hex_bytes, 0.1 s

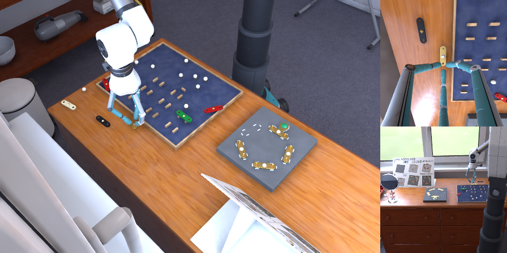R -195 802 680, 0 100 0, 97 0 25, 14, tips 0 -14 200, 12 7 199, -11 7 200. Base. Camera 837, -2 78 63, 100 3 0

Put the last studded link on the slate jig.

8067FE82880780980CEAE800800800800800800800800800800800800
